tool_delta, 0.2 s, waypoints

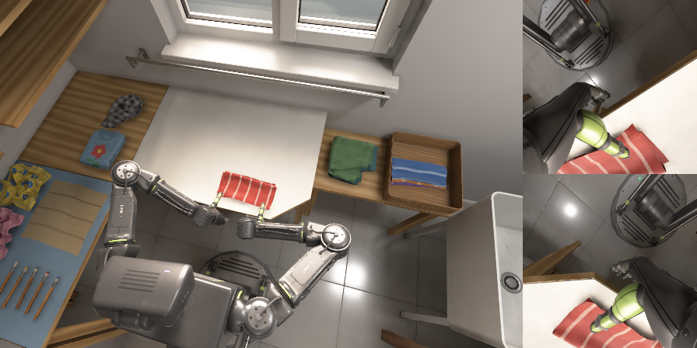R -74 1085 264, 20 57 79, -15 82 -55, 96, tips 15 -10 124, 21 103 125, 4 103 125, -12 103 122, -28 101 104. L -257 1084 314, 20 58 79, 14 -81 57, 96, tips 15 9 124, 21 -103 125, 4 -103 125, -13 -104 121, -28 -103 103. Base. Camera 1887, -6 92 39, 100 7 0

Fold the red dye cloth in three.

R499504504499500500500t500500500i500500500m500500500r500500500l500501500 L500496504499499501500t500500500i500500500m500500500r500500500l500500500 B500500500
